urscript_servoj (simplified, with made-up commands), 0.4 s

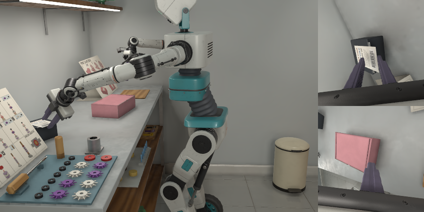R joints 84 56 -79 92 115 -77 34, 491 -185 164, -1 56 -83, 1 -83 -56, 0. L joints 75 83 -91 80 122 -32 -132, 573 522 91, 70 -24 -67, -63 21 -74, 36. Torso joints 337. Base. Camera -322 1683 512, 30 -92 -25, -95 -30 -3
right: servoj([1.4653, 0.9792, -1.3713, 1.6121, 2.0072, -1.3422, 0.5868])
right: rq_move(255)
left: servoj([1.3053, 1.4540, -1.5829, 1.3977, 2.1380, -0.5619, -2.3094])
left: rq_move(184)
set_torso([0.337])
set_base([0.000, 0.000, 0.0000])

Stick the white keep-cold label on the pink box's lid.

right: servoj([1.4642, 0.9753, -1.3718, 1.6053, 2.0078, -1.3434, 0.5841])
left: servoj([1.3156, 1.4583, -1.5750, 1.4008, 2.1220, -0.5800, -2.2927])
left: rq_move(231)
set_base([0.000, 0.000, 0.0001])
